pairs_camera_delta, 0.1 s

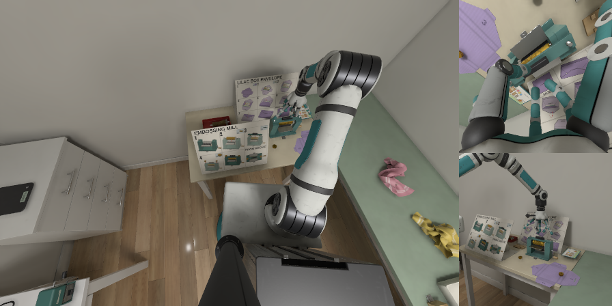R 370 -249 935, 0 44 90, -18 -88 44, 36, tips 0 -26 146, 112 -37 129, 15 21 146, -15 21 146, -109 -35 133. Base. Camera 921, 0 -44 -90

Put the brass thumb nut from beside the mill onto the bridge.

position x=+0 y=+0 z=+0 grip=+42 thumb thumb_x=+0 thumb_y=-29 thumb_z=+6 index index_x=-12 index_y=+4 index_z=+9 middle middle_x=+18 middle_y=+24 middle_z=+6 ring ring_x=-17 ring_y=+24 ring_z=+6 little little_x=+8 little_y=+3 little_z=+6 | base forward=+0 left=+0 turn_left=+0.0
